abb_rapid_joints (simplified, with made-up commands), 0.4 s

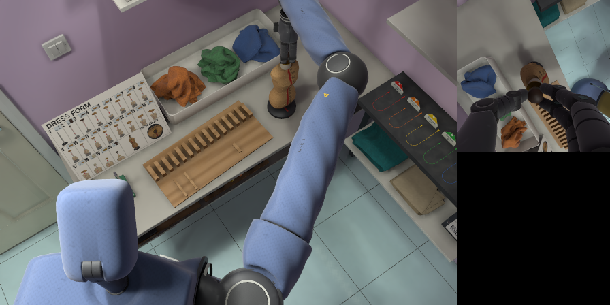R joints 97 19 -111 51 -80 16 -69, 1017 -238 356, 0 -1 -100, -98 -19 0, 19, tips 0 -21 177, 15 20 177, -15 20 178. Torso joints 914. Base. Camera -58 -271 1668, 44 12 -89, 16 -99 -5
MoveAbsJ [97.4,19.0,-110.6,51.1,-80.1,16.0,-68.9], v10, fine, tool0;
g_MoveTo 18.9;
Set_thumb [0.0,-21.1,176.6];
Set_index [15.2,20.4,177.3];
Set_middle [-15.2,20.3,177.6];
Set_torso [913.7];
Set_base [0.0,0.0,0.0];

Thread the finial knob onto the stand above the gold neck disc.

MoveAbsJ [94.6,19.6,-102.9,49.4,-84.2,9.9,-23.5], v80, fine, tool0;
g_MoveTo 4.4;
Set_thumb [0.0,-9.9,172.5];
Set_index [15.2,13.5,175.3];
Set_middle [-15.2,12.6,175.5];
Set_base [-0.1,0.0,0.0];
